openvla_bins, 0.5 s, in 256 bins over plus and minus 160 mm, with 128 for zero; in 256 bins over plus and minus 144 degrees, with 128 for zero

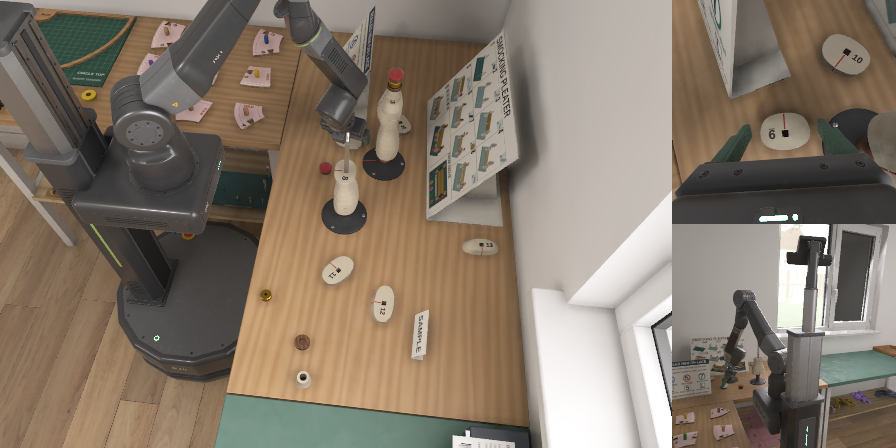R 35 -244 1420, 16 12 98, 93 33 -19, 95. Base. Camera 1096, 1 -54 -84

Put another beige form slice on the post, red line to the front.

128 134 136 128 128 128 220 128 128 128
